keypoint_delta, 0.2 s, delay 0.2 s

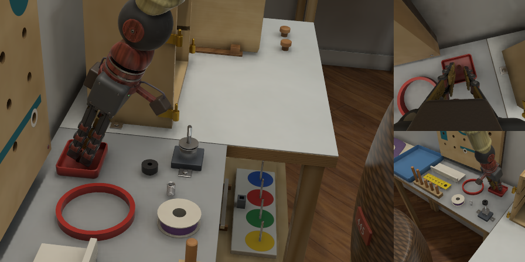R -163 592 840, -38 92 11, 28 0 96, 24. Camera 629, 3 55 84, 100 -6 0

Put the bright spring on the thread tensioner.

R501501501
